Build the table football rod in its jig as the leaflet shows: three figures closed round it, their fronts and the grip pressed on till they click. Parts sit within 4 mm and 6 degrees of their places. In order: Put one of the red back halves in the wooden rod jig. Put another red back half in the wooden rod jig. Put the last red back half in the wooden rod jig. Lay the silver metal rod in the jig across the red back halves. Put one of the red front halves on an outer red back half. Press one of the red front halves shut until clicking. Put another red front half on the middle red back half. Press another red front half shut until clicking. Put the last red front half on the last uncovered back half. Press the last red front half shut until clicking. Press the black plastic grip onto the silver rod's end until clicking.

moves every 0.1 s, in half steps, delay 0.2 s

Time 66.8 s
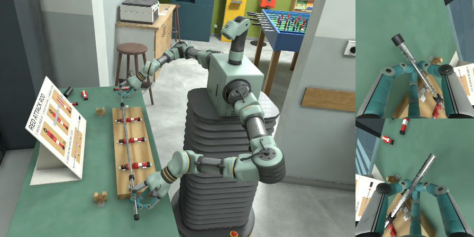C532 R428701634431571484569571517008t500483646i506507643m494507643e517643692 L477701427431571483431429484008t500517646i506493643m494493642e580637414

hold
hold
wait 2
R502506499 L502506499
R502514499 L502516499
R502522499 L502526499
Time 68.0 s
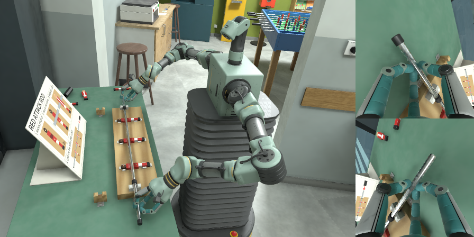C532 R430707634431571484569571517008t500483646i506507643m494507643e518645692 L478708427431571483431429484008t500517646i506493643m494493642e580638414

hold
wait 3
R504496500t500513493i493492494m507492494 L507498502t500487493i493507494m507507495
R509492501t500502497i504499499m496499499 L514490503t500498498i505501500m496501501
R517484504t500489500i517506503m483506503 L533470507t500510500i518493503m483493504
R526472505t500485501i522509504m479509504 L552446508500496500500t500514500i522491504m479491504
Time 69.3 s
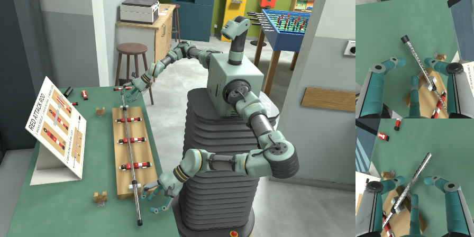C532 R435702635431571484569571517050t500467647i528516647m472516646e522643694 L489698427432570480432429480049t500533647i528484646m472484647e590630414

R517454504i499500500 L555440482500478500500e547468517
R510472503 L533462490500488500500e529484510
R505486502 L518482496500494500500
L506492498
L502496499
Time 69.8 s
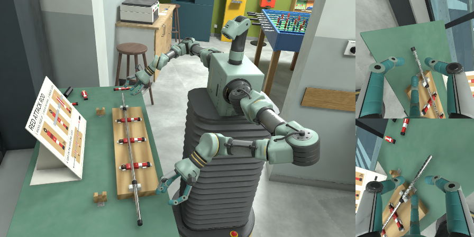C532 R440692636431571484569571517050t500467647i528517647m472516647e527638697 L502683422436570467438428469049t500533647i529484647m472484647e603622418

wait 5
R500498500
hold
hold
hold
B500500501
R503498501 B501496509
B503490523
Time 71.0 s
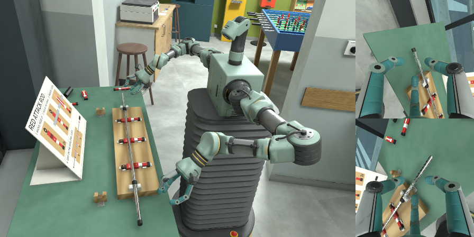C532 R439691636431571484569571517050t500467647i528517647m472516647e527638697 L503682422436570467438428468049t500532647i529484647m472484647e604622418

B505483539
B507477553
B509472563
B510469570
B510469572
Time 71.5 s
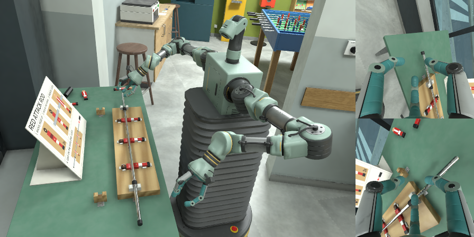C532 R427691625434571476566571525050t500467647i528517647m472516647e510638697 L517683421441570459443428460049t500532647i528484647m472484647e615622427

B510470569
B509473561
B507478551
B505484537
B503491521
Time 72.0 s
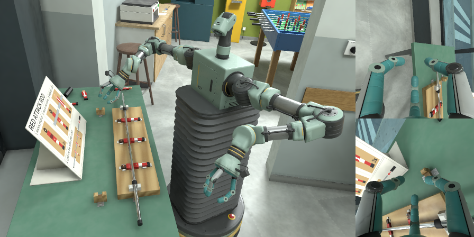C532 R407691601442571460558571540050t500467647i528517647m472516647e470638690 L544682424453569446454428448049t500532647i528484647m472484647e638622455

hold
hold
hold
hold
hold
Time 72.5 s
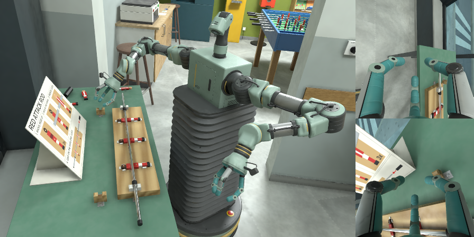C532 R404691594444571457556571544050t500467647i528517647m472516647e459638686 L551682425456569443457428445049t500532647i528484647m472484647e644622464

hold
hold
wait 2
R496498508500506500500
R489498517500514500500
R480500531500526500500
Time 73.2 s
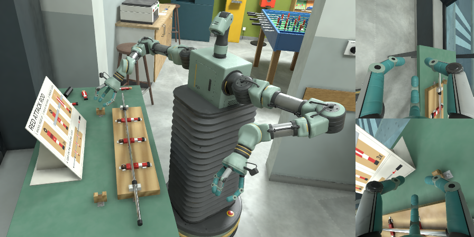C532 R404691595444571457556571544050t500467647i528517647m472516647e459638686 L550682425456570443457428445049t500532647i528484647m472484647e644622464

R475500541500538500500
R470500550500546500500
R465498554500550500500
R461496555501550502500
R461494555501550502500
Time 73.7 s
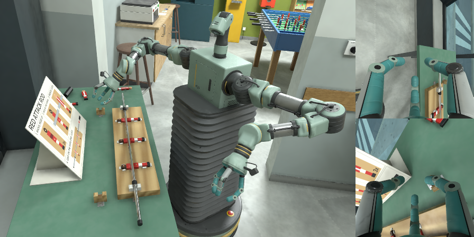C532 R400691601437571468563570533050t500467647i528517647m472516647e459639686 L550682425456570443457428445049t500532647i528484647m472484647e644622464

R461494555501550502500
R463492555498552501500
R461490555498552501500
R461490555500552500500
R461492555501550502500
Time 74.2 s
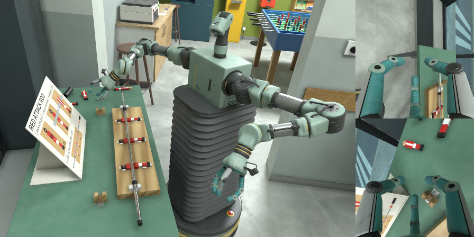C532 R392691612430571492570571509050t500467647i528517647m472516647e456640683 L550682425456570443457428445049t500532647i528484647m472484647e644622464

R461494555501550502500
R461496555501552502500
R461498555500552500500
R459500556500552500500
R459502556500550500500
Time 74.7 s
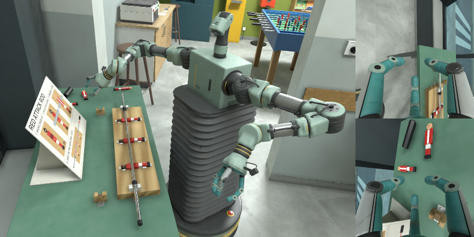C532 R384690624431570517568571483050t500467647i528517647m472516647e453641678 L550682425456570443457428445049t500532647i528484647m472484647e644622464

R459506556501550502500
R461510555501550502500e473506457
R461516555501552502500e471506451
R459524556502552499500
R459534556500552500500
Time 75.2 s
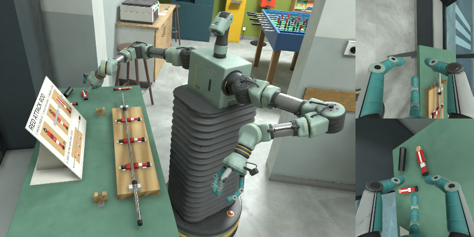C532 R375691636441570540558571460050t500467647i528517647m472516647e448642672 L550682425456570443457428445049t500532647i528484647m472484647e644622464

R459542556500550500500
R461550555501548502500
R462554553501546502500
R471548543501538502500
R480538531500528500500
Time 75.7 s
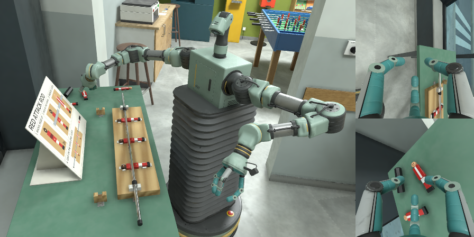C532 R367699647459570558541571443050t500467647i528517647m472516647e443645660 L550682425456570443457428445049t500532647i528484647m472484647e644622464

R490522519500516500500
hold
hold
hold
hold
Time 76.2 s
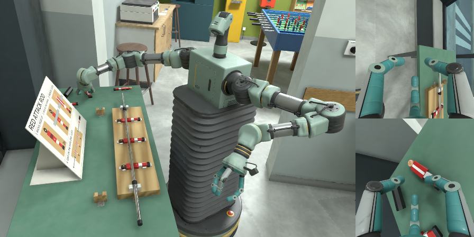C532 R363706654471570565529571436050t500467647i528517647m472516647e440649651 L550682425456570443457428445049t500532647i528484647m472484647e644622464

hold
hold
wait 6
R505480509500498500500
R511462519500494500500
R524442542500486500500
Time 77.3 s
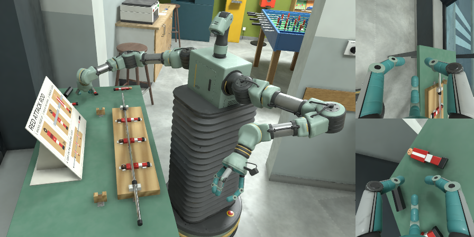C532 R363706654471570565529571436050t500467647i528517647m472516647e440649651 L550682425456570443457428445049t500532647i528484647m472484647e644622464

R539438564500478500500
R547472579498474501500
R547516581498472501500
R538546563499478498500
R527550543499484498500
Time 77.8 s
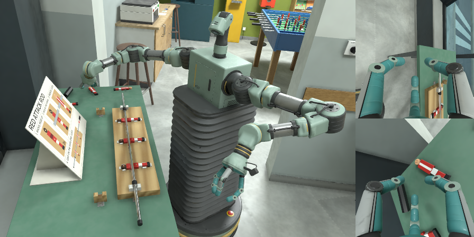C532 R367698662464570562535571439050t500467647i528517647m472516647e445644666 L550682425456569443457428445049t500532647i528484647m472484647e644621464

R514534520
R508518510
hold
hold
hold
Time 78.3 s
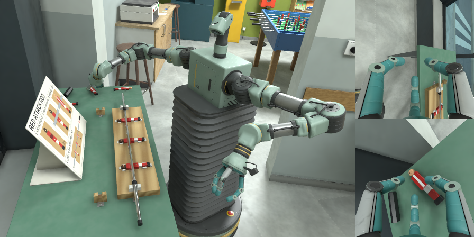C532 R372706671458571557542571443050t500467647i528517647m472516647e452645677 L550682425456570443457428445049t500532647i528484647m472484647e644622464

hold
hold
R496508508
R493520515
R491530516
R495532510
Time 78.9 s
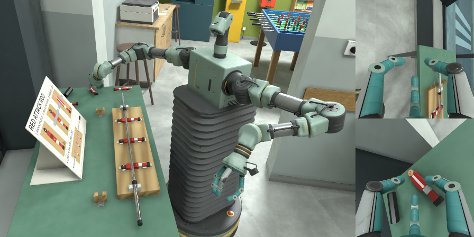C532 R372707671458571557542571443050t500467647i528517647m472516647e452645677 L550682425456570443457428445049t500532647i528484647m472484647e644622464

R498522505
hold
hold
hold
R503500501t500504500i496498500m505498500
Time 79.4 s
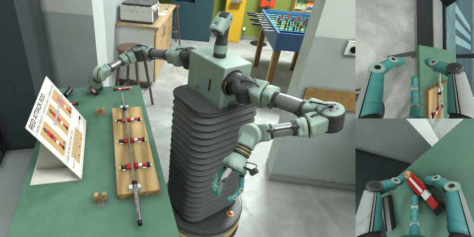C532 R371712673458571557542571443049t500467647i528516647m472516647e452647675 L550682425456570443457428445049t500532647i528484647m472484647e644622464

R503502501t500511500i495497500m510495500
R503504501t500511500m505498500
R502504499t500505500i495497500m505497500
Rt500503500i495498500m503498500
Rt500502499i497499499m504498499
Rt500506498i494498497m507497497
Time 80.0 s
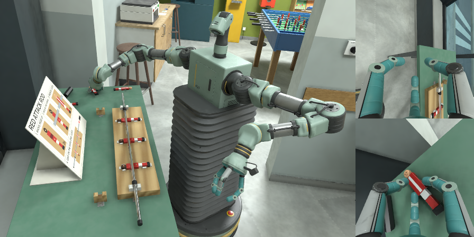C532 R371713673458571557542571443034t500477647i523512647m478512647e452647675 L550682425456569443457428445049t500532647i528484647m472484647e644622464

Rt500508497i490496495m511495495
R501498502t500507497i489496495m512495495
Rm511496495
hold
hold
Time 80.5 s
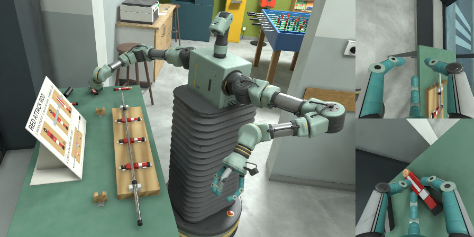C532 R371713673458571557542571443025t500485644i521509645m480508646e452647675 L550682425456570443457428445049t500532647i528484647m472484647e644622464

hold
hold
R501492502
R503484501
R503468501
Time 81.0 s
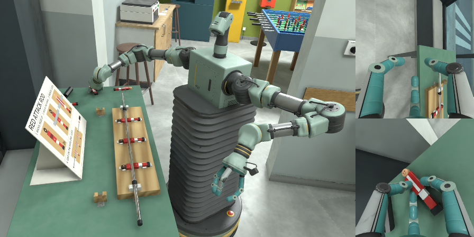C532 R371713673458571557542571443023t500486643i522509645m480507645e452647675 L550682425456569443457428445049t500532647i528484647m472484647e644622464

R506454500
R513438501
R521432505
R522436507
R519448506
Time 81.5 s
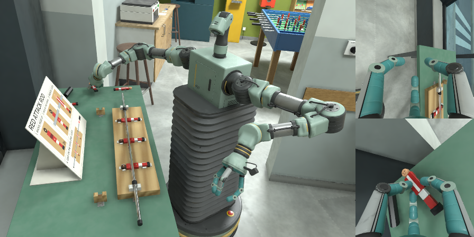C532 R372706673458571557542571443023t500486643i522509645m480507645e452645677 L550682425456570443457428445049t500532647i528484647m472484647e644622464

R512468504
hold
R503492501
hold
hold
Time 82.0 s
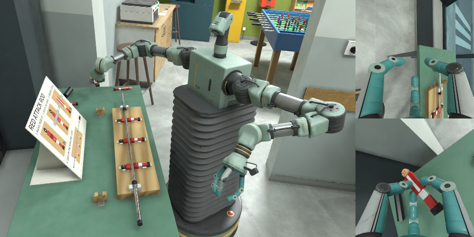C532 R375698674458571557542571443023t500486643i522509645m480507645e455641681 L550682425456569443457428445049t500532647i528484647m472484647e644622464

hold
R510492486500498500500
R520488467500494500500
R534480436500488500500
R547476414500484500500e497488499
R557474395500480500500
R564476384500478500500
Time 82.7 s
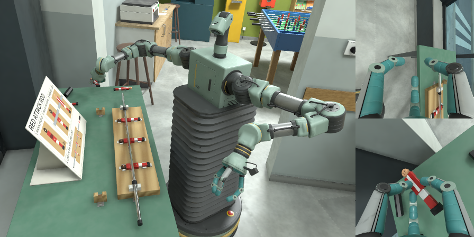C532 R377697670457571556544571444023t500486643i522509645m480507645e455641681 L550682426456569443457428445049t500532647i528484647m472484647e644622464

R566482379499478498500
R567486377499478498500
R564486376499478498500
R567488377499476498500
R567488377499476498500
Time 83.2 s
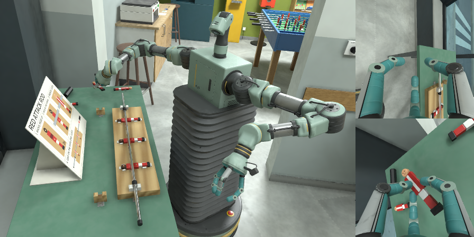C532 R389693646449571549551571451023t500486643i522509645m480507645e453640678 L550682425456570443457428445049t500532647i528484647m472484647e644622464

R567488377499476498500
R565488377499478498500
R565490377500478500500
R565490377500476500500
R567492377499476498500e454466395
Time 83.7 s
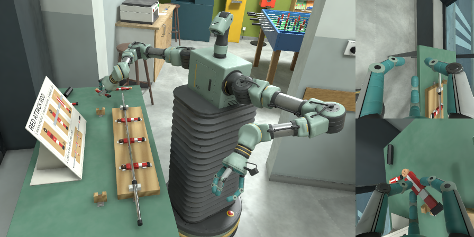C532 R401691621442572539559570460023t500486643i522509645m480507645e445641667 L550682425456570443457428445049t500532647i528484647m472484647e644622464

R567492377499476498500e457452384
R566492379499478498500e461442374
R566494379499478498500
R566494379499478498500
R568498379499476498500
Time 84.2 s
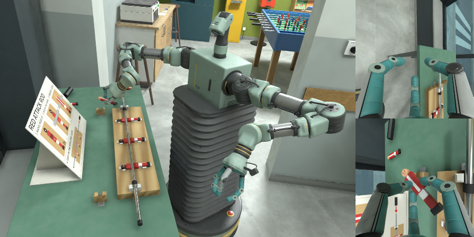C532 R414690595437572529566569470023t500486643i522509645m480507645e436635645 L550683425456570443457428445049t500532647i528484647m472484647e644622464

R566498379499476498500e496468365
R566498379500476500500
R566500379499476498500
R566500379499476498500
R566502379499476498500e525510378
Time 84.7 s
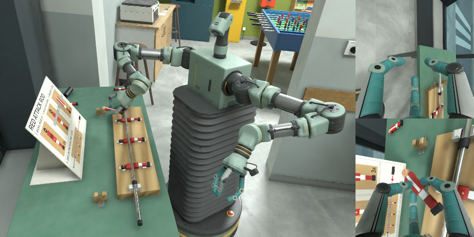C532 R427690570433572519570569481023t500486643i522509645m480507645e434627618 L550683425456570443457428445049t500532647i528484647m472484647e644622464

R565502377499476498500e527516385
R565504377497476499500e533524389
R566506379497476499500e538532396
R566508379497476499500e543538398
R567506381499476498500e546540406
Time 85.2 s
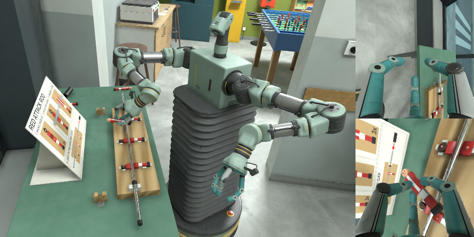C532 R440690544432573508573568493023t500486643i522509645m480507645e439627593 L550682425456569443457428445049t500532647i528484647m472484647e644621464

R564504380499476498500e551540408
R564506380500476500500e555552413
R564506380500476500500
R566506379500476500500
R565504382497476499500
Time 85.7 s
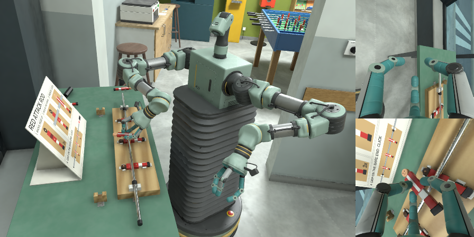C532 R453692519432574497573568505023t500486643i522509645m480507645e448634573 L550683425456570443457428445049t500532647i528484647m472484647e644622464

R564502384497476499500e570558431
R558500393497478499500e569558440
R549498413500482500500
R536496437500486500500
R521496464
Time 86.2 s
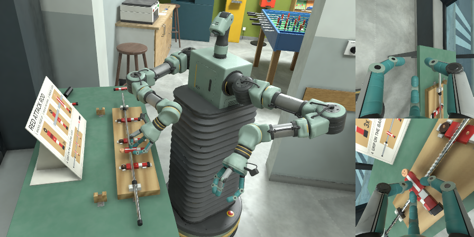C532 R465693494434574486572567517023t500486643i522509645m480507645e462644558 L550683425456570443457428445049t500532647i528484647m472484647e644622464

hold
hold
hold
hold
hold
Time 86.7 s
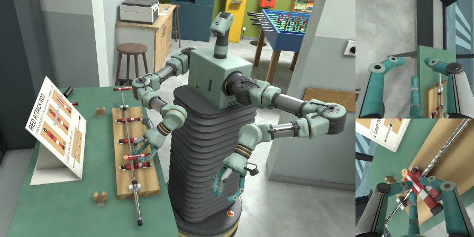C532 R470693485435574482571567522023t500486643i522509645m480507645e468648553 L550682425456570443457428445049t500532647i528484647m472484647e644622464

hold
hold
hold
R500496504
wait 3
R495512504
R490528502498500501500
R488542502
R488544502
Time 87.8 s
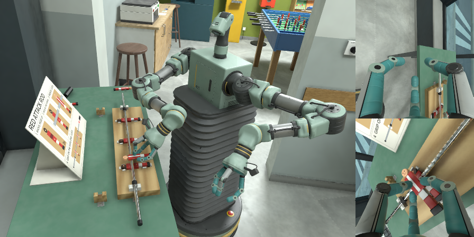C532 R469694485435574482571567521023t500486643i522509645m480507645e467648553 L550682425456570443457428445049t500532647i528484647m472484647e644622464

R493538503
R496530501
R499516503
hold
hold
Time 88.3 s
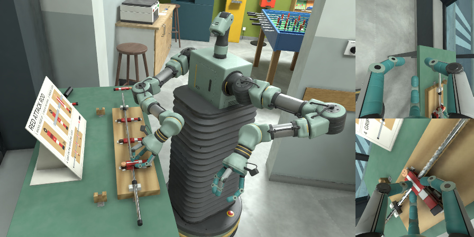C532 R467703485435574482571568521023t500486643i522509645m480507645e468655555 L550683425456570443457428445049t500532647i528484647m472484647e644622464

hold
Rt500498500i491498497m508499497
R501496504t500493502i496502499m502502499
R501494504t500486503i502505501m496506501
Rt500486503i504506501m494507501
R501490502i505506501m494508501
R501488502i504504501
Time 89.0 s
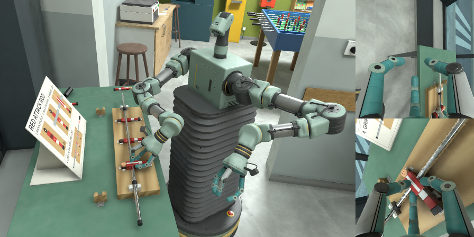C532 R467703485435574482571568521029t500480645i522510645m479508645e468655555 L550682425456570443457428445049t500532647i528484647m472484647e644622464

R501482502i502502501m499502501
R501478504
R501474504
R501476504i499499500
R501482504
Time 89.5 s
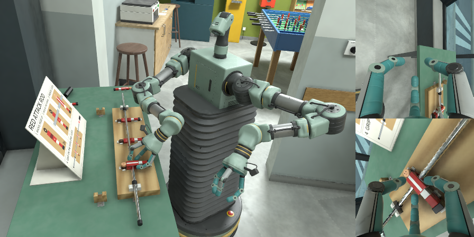C532 R467701485435574482571568521045t500470646i527516647m474515647e468654555 L550683425456570443457428445049t500532647i528484647m472484647e644622464

R501488504
hold
hold
hold
R497498503t500504501i496498500m505497500
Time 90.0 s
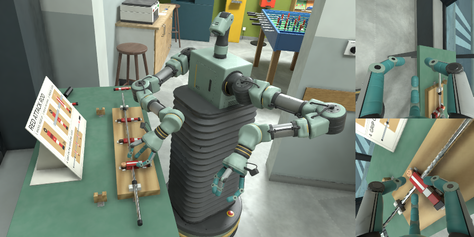C532 R468698485435574482571567521044t500470646i526515647m474515647e467652555 L550682425456570443457428445049t500532647i528484647m472484647e644622464

R494498502499502503500i495497500
R492500501499504503500t500505500m505497500
R490502502498506505500t500506500i495497500m505497500
R489502500498506505500t500506500i495497500m505497500
R487500500498506505500t500506500i495497500m505497500
R489500500t500506500i495497500m506497500
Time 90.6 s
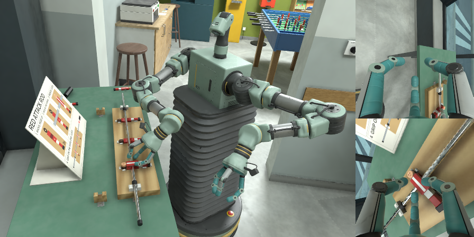C532 R466698485434573482570569519033t500476647i521512647m479512647e467652554 L550682425456570443457428445049t500532647i528484647m472484647e644622464

R492500501499504503500t500506500i495497500m506497500
R496504501499502503500t500506500i495497500m506497500
R499510503t500506499i495497499m506497499
R501516504t500506499i495497499m506496499
R501518504t500506500i495497500m505497500
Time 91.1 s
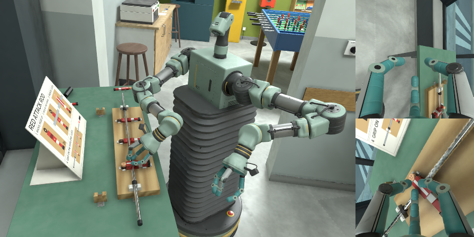C532 R464699484431571484569571517015t500485647i514508647m487508647e468653554 L550682425456570443457428445049t500532647i528484647m472484647e644622464

R501520504i496498500m504497500
R500522504t500504500i496500500m504499500
R500526504t500505499i495500500
R498528505t500503498i498503500m502503500
R497528503t500507496i494502498m506501498
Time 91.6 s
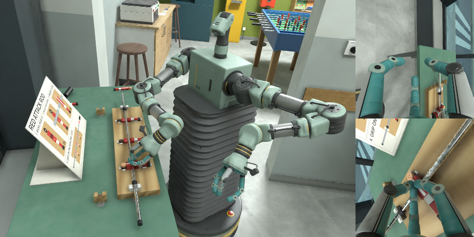C532 R464702484430570483568571516002t500490648i509501646m493500646e469655554 L551682425456569443457428445049t500532647i528484647m472484647e644622464

R495524504t500508496
R495508504m505504499
R493492505t500508496
R493476505
R496466506t500507497i495503499e496486500
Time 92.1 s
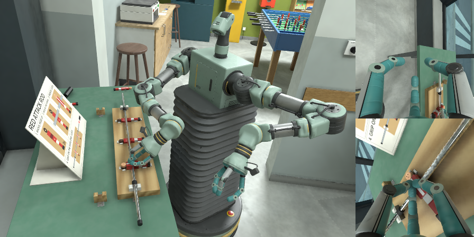C532 R465703484430570483568572516003t500488648i508497645m494497645e469656554 L551682425456569443457428445049t500532647i528484647m472484647e644622463

R500468506t500505498
R504474505
Rt500504498m504499498
R501490504
hold
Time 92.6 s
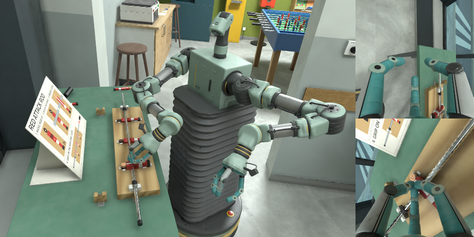C532 R464698484431571484569571516000t500492647i507502646m494503646e468653554 L550682425456570443457428445049t500532647i528484647m472484647e644622464

hold
hold
hold
R498492518500506500500t500503498m504500498
R494488534499514498500t500496500i502503500m497503500
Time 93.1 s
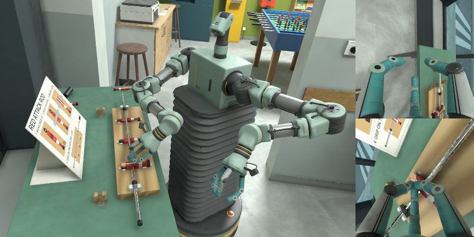C532 R464698484431571484569571516000t500492647i507503646m494503646e468653554 L550683425456570443457428445049t500532647i528484647m472484647e644622464

R486482561499526498500t500484500i513509501m486510501e478460508
R482478584499536498500t500479500i519513501m478514501e468424512
R476476601499544498500t500479500i519511501e466404513
R473478610500548496500i512507500m487507500
R473482615500552496500
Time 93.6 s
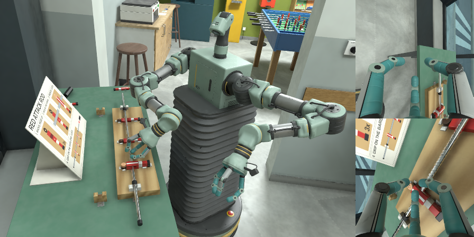C532 R462695494430571493571570506031t500475647i519511647m480512647e465647556 L550682425456570443457428445049t500532647i528484647m472484647e644622464

R473484617500552496500t500499500
R473486617500552496500
R471486617500552496500m500499500e470436539
R471488617499552496500e470446541
R471488617499554496500e467452549
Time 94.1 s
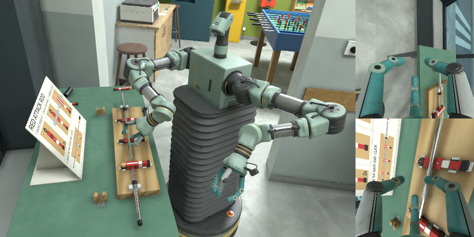C532 R456692517433573516570569482050t500467647i528516647m471517647e458628561 L550682425456570443457428445049t500532647i528484647m472484647e644622464

R473488617499552496500e466456553
R473488617500552496500e466462558
R473490617500552496500e464466565
R471490616499552496500e463470572
R471490616499552496500e464472575
